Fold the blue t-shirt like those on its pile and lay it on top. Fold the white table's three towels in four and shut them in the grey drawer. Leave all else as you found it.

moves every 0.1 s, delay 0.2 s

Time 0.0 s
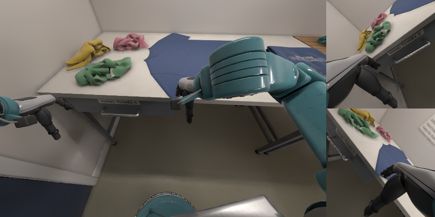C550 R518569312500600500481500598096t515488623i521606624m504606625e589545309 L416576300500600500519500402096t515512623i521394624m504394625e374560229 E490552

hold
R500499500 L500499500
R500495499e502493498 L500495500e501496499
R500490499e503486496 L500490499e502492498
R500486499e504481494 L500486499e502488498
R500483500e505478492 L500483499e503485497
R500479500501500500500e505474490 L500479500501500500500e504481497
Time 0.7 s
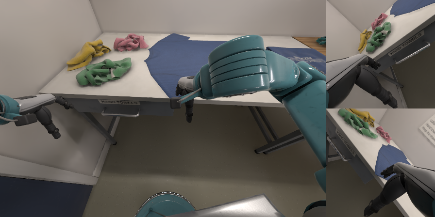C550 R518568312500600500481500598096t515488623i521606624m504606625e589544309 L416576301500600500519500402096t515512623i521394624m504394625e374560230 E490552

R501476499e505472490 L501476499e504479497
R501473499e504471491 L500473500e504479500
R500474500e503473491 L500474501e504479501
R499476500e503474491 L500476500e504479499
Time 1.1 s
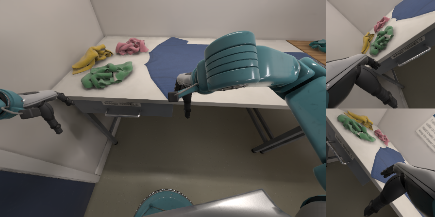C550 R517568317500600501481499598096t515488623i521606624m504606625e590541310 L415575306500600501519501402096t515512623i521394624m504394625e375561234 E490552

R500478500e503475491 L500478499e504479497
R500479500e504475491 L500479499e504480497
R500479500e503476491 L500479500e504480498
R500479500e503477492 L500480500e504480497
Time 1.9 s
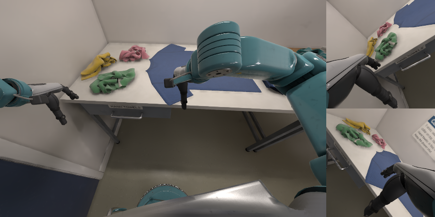C550 R516569325501600499481501598096t515488623i521606624m504606625e591540312 L414576313501600500518500402096t515512623i521394624m504394625e377563240 E490552

hold
hold
L500500500500500500500
Le503505502
hold
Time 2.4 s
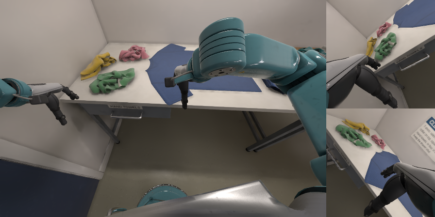C550 R516567324500600501481499598096t515488623i521606624m504606625e590538312 L415575313501600500518500402096t515512623i521394624m504394625e377563241 E490552

Le505509503
hold
hold
hold
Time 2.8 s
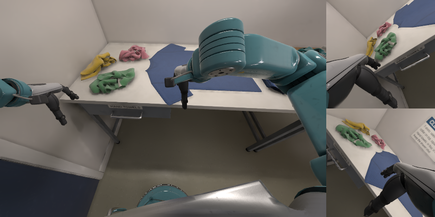C550 R516567324500600501481499598096t515488623i521606624m504606625e590539312 L415575313501600500518500402096t515512623i521394624m504394625e378565241 E490552

hold
L500500500 E498498
E485482
E464458
E447437
E445436
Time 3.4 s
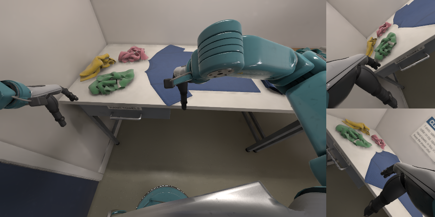C549 R514567324500600501479499598096t515488623i521606624m504606625e589539313 L413576311501600500520500402096t515512623i521394624m504394625e378566239 E489551

E462455
hold
hold
hold
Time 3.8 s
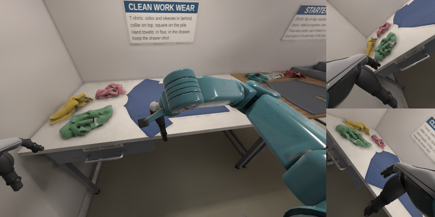C535 R495572321500600501459499591096t515488623i521606624m504606625e570543326 L399580287501600500540500409096t515512623i521394624m504394625e380570209 E476537

hold
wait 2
E501500
E513500
E536500
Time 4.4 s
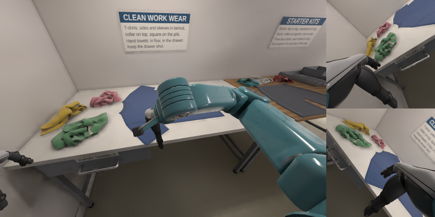C533 R492572320500600501456499590096t515488623i521606624m504606625e568544328 L397581284501600500543500410096t515512623i521394624m504394625e380571205 E475535

E565500
E594500
E620500
E640500
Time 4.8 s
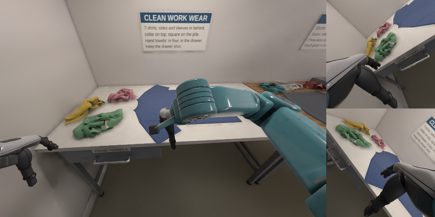C533 R509572321500600501473499596096t515488623i521606624m504606625e584544314 L409581302501600500526500403096t515512623i521394624m504394625e378571228 E485535

E653500
E659500
E658500
E648500
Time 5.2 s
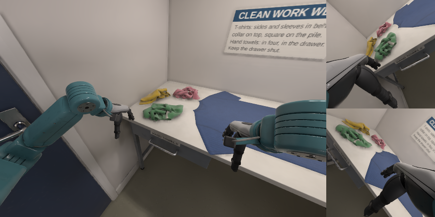C533 R560572300500600501534499594096t515488623i521606624m504606625e618544251 L468581342501600499465500406096t515512623i521394624m504394625e400571300 E521535

E631500
E607500
E578500
E547500
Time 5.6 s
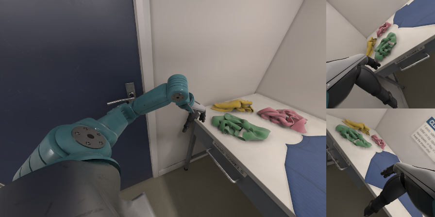C533 R591572251501600500583499555096t515488623i521606624m504606625e608544177 L542581340500600499416500446096t515512623i521394624m504394625e462571347 E558535

hold
hold
hold
hold
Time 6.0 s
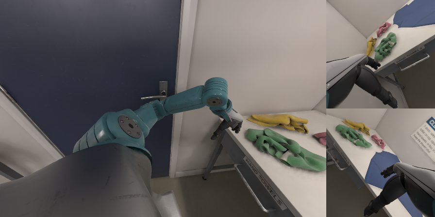C533 R593572231501600500593499536096t515488623i521606624m504606625e594544156 L565581329500600499406500465096t515512623i521394624m504394625e488571352 E570535

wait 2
E499501
E491501
E474503
E451505
E427508
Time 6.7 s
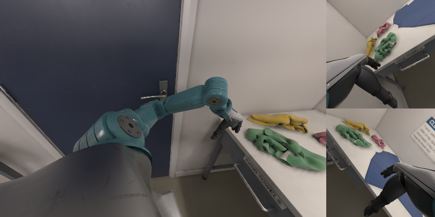C533 R593572233501600500593499538096t515488623i521606624m504606625e595544157 L563581330500600499407500464096t515512623i521394624m504394625e486571352 E569535

E403510
E382512
E363514
E347516
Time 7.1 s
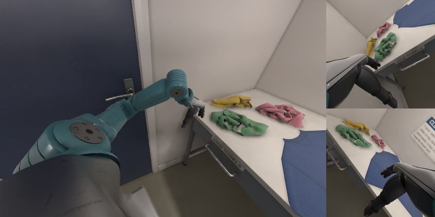C535 R587571263501600500575499566096t515488623i521606624m504606625e614543192 L527580345501600499424500435096t515512623i521394624m504394625e447570341 E550537

E335517
E327518
E324518
E325518
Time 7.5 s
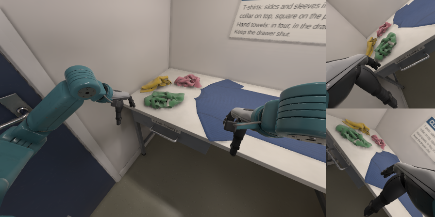C539 R547570310500600501517499599096t515488623i521606624m504606625e612542272 L449579336501600499482500402096t515512623i521394624m504394625e389569282 E511541

E331518
E341517
E354515
E371513
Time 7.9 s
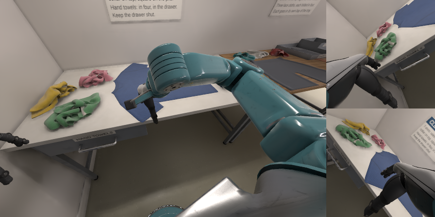C544 R479569321500600501444499583096t515488623i521606624m504606625e552540339 L391577270501600500555500417096t515512623i521394624m504394625e385567190 E467546

E392511
E415509
E440506
E465503
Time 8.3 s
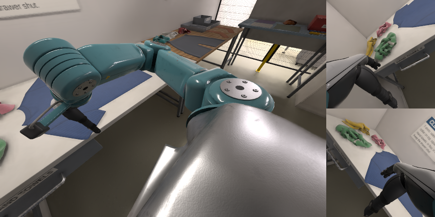C547 R435567296499600500408499540096t515488623i521606624m504606625e488539350 L387576206501600501591500459096t515512623i521394624m504394625e425566136 E434549

hold
hold
hold
hold
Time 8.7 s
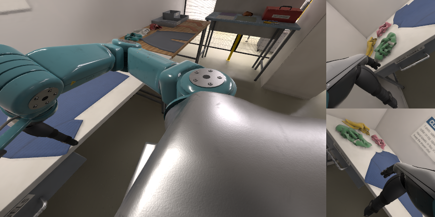C548 R426567285499600500403499525096t515488623i521606624m504606625e469539347 L393576188501600501597500474096t515512623i521394624m504394625e442566125 E425550

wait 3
B502494496
B506483490
B511470484
B514459478
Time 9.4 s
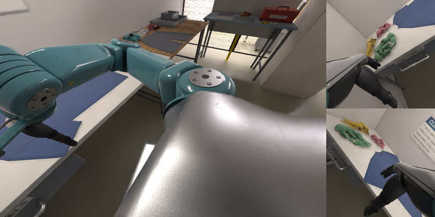C548 R426567285499600501403499524096t515488623i521606624m504606625e468539346 L393576188501600502597500475096t515512623i521394624m504394625e442566124 E425550

B516451473
B518446469
B519443468
B519442468
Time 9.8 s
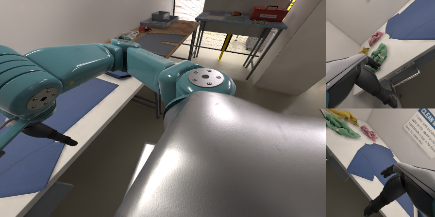C548 R426567284499600500403499524096t515488623i521606624m504606625e468539343 L393576188501600501597500474096t515512623i521394624m504394625e443566121 E425550

B519445469
B517450472
B514458476
B511468481
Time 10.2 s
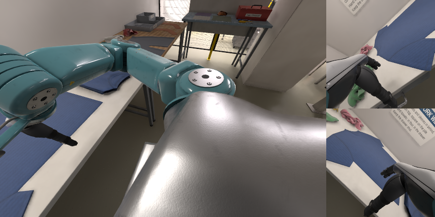C548 R426567284499600500403499524096t515488623i521606624m504606625e469539346 L393576188501600501597500474096t515512623i521394624m504394625e442566124 E425550

B507479488
B503490495
hold
hold
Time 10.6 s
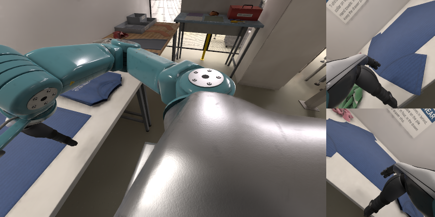C548 R426567284499600500403499524096t515488623i521606624m504606625e469539345 L393576188501600501597499475096t515512623i521394624m504394625e442566123 E425550

hold
hold
hold
hold
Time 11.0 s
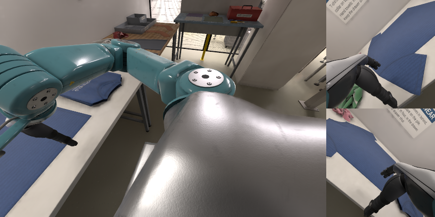C548 R426567284499600500403499524096t515488623i521606624m504606625e469539347 L393576188501600501597500475096t515512623i521394624m504394625e442566125 E425550

hold
R500497500 L500497500
R501492500e503490500 L501491500e501493501
R501485500e506481500 L501485500e504485501
R501479500500500501500e508475499 L501479500500500501500e505479501
R501475500e508474499 L501476500e503478502
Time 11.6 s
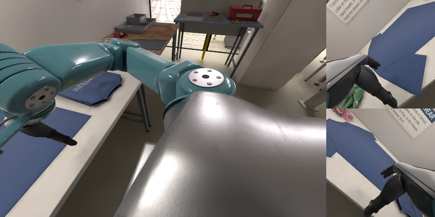C548 R426567284499600500403499524096t515488623i521606624m504606625e469538346 L393575188501600501597500475096t515512623i521394624m504394625e442565125 E425550

R500473500e507473498 L500473500e501477503
R500475500e506475498 L500475500e502478503
R500479500e506477498 L500478500e504479502
R500480500e507477498 L500480500e505480501
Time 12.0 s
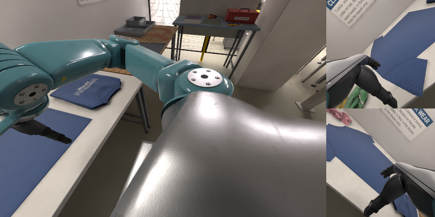C548 R422565285499600500403499524096t515488623i521606624m504606625e468536347 L389574189500600501597500475096t515512623i521394624m504394625e439566127 E425550

R500479500e507476498 L500480500e504479501
R500479500e506477498 L500479500e504479501
R500479500e506477498 L499479500e504479502
R500478500e506476498 L499478500e504478502
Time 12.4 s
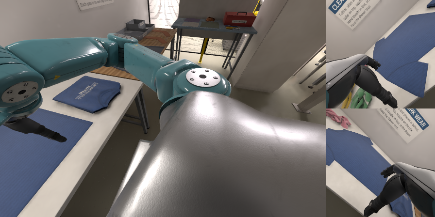C548 R418565286499600500403499524096t515488623i521606624m504606625e467535347 L385574190500600501597500474096t515512623i521394624m504394625e436566129 E425550

R500478500e506476498 L500479500e504478501
R500479500e505477498 L500479500e503479501
R499480500e505478498 L500480500e503480502
R499481500e505478498 L500480500e503480502
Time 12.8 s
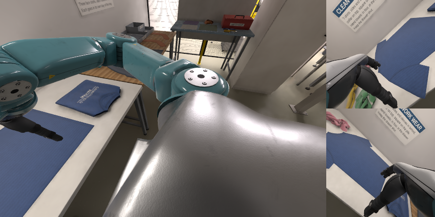C548 R415566287499600500403499524096t515488623i521606624m504606625e466535347 L382574191500600501597500474096t515512623i521394624m504394625e434566130 E425550

R500480500e505478499 L500480500e503480502
R500482501e505479499 L500483500e503481502
R499488501e504482499 L499488500500500499500e505484501
R499494500500500499500e503490499 L499494500e503491501
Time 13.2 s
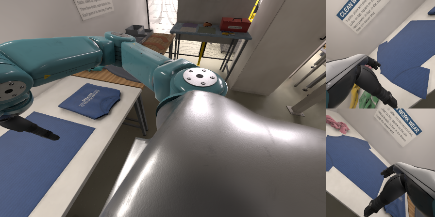C548 R412566288499600500403499524096t515488623i521606624m504606625e465535348 L379575192500600501597500475096t515512623i521394624m504394625e433566132 E425550

hold
R500500500
hold
hold
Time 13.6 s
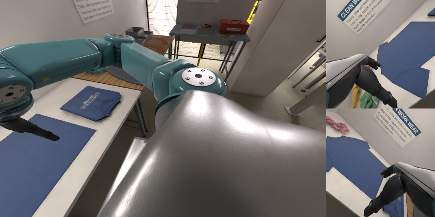C548 R410568288500600500403500524096t515488623i521606624m504606625e465535348 L377577192501600501597499475096t515512623i521394624m504394625e433568133 E425550

hold
E503501
E519501
R500500500 E547502
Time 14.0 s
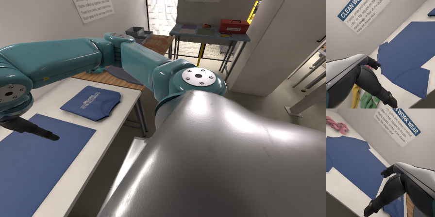C548 R410568288500600500403499524096t515488623i521606624m504606625e465535348 L377577192501600501597499475096t515512623i521394624m504394625e433568133 E425550

E580503
E610504
E630504
E638504
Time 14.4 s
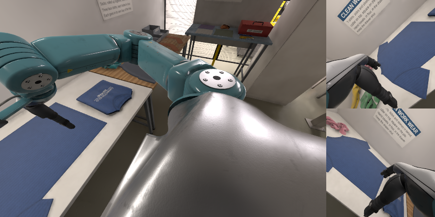C549 R421568303500600500409499540096t515488623i521606624m504606625e485535352 L372577214501600501591499459096t515512623i521394624m504394625e417567146 E435550

E632504
E613504
E584503
E549502
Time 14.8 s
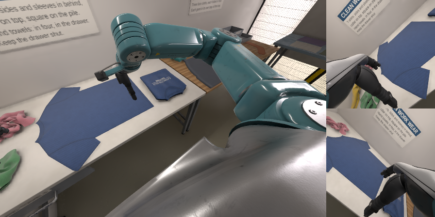C550 R473568336500600501446499584096t515488623i521606624m504606625e553535342 L383576288501600500553499415096t515512623i521394624m504394625e383567207 E468551

hold
hold
hold
hold
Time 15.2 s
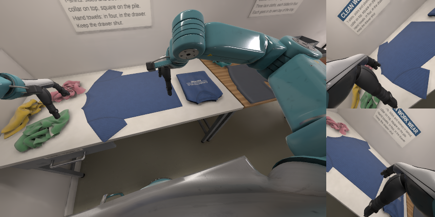C550 R503567341500600501471499596096t515488623i521606624m504606625e581535324 L403576320501600500528499404096t515512623i521394624m504394625e380567242 E484552

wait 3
R499501499499500501500
R497503496497501502500
R495506492493501504500
R493508488489502507500e502504499
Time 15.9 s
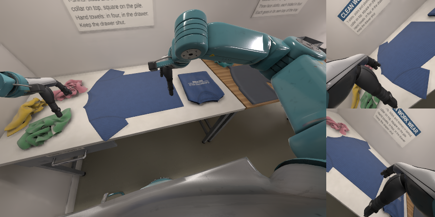C550 R504568340500600500473500596096t515488623i521606624m504606625e583535322 L404576321501600500526499403096t515512623i521394624m504394625e380567244 E485552

R490509485486503509500e503505499
R488510480482504511500e501507499
R485510475478506512500e502510499
R483508472474508514500e502512498
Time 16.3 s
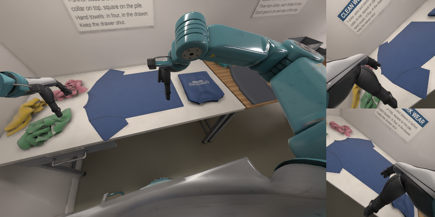C550 R501571335490599486475511596096t515488623i521606624m504606625e583537322 L404576321501600500526499403096t515512623i521394624m504394625e380567244 E485552

R481504469470509515500e502514498
R480499467466511516500e504515497
R479492466462514517500e504516496
R478484468458517516500e504517496
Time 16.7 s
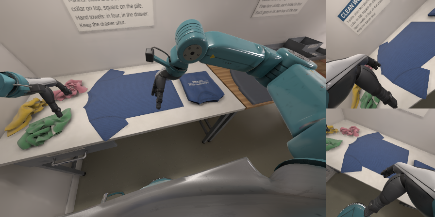C550 R494574324472586458480538590096t515488623i521606624m504606625e584542322 L404576321501600500526500403096t515512623i521394624m504394625e380567244 E485552

R479477473453518515500e505518495
R480469480449520514500e506519494
R483463489445521513500e506520492
R486458500442522511500e506520492
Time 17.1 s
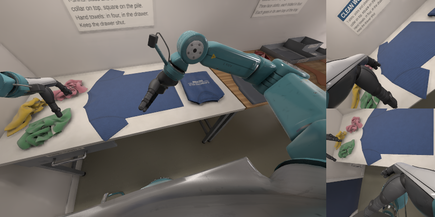C550 R483565307441534427483583553096t515488623i521606624m504606625e586549320 L404576321501600500526499403096t515512623i521394624m504394625e380567244 E485552

R489456514438522509500e506520491
R492457531434522509500e506520490
R494460552433525510500e505518490
R497468569436528510500e504514493
